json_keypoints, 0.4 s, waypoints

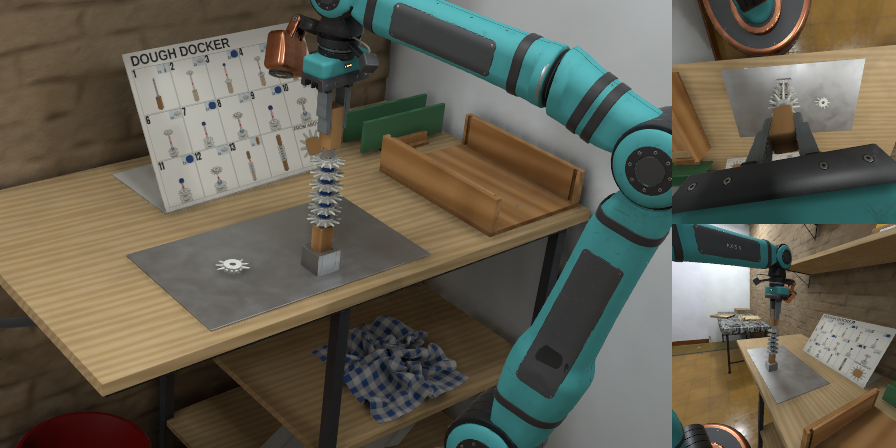R 418 117 1096, -1 0 -100, -15 99 0, 27. Camera -871 1191 1820, 67 -57 -48, -61 -79 8
{"arm": {"points": [419.6, 116.8, 1215.9, 421.9, 93.5, 1095.9, 414.6, 140.2, 1096.0]}}

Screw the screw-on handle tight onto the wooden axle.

{"arm": {"points": [418.4, 116.5, 1215.8, 410.9, 110.1, 1095.8, 425.9, 123.4, 1095.9]}}
